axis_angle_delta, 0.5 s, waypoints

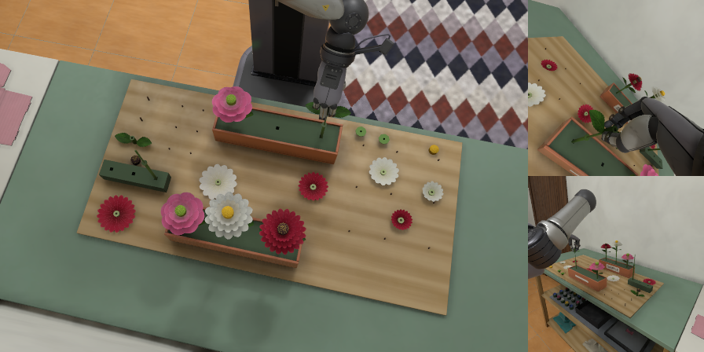R 430 165 989, 0 -1 -100, 99 -11 0, 5, tips 13 29 104, 20 45 106, 6 47 106, -9 36 48. Base. Camera 887 141 1859, -31 -8 -95, -21 98 -1

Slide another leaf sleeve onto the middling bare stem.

position: 0.0 0.0 -5.3; rotation: 0.08 0.07 0.99 1.0; gripper: 0.0; thumb: 0.0 0.6 -0.2; index: -0.1 -0.3 -0.1; middle: -0.1 -0.5 -0.2; ring: 0.0 0.0 0.0
base: 0.0 0.0 0.0
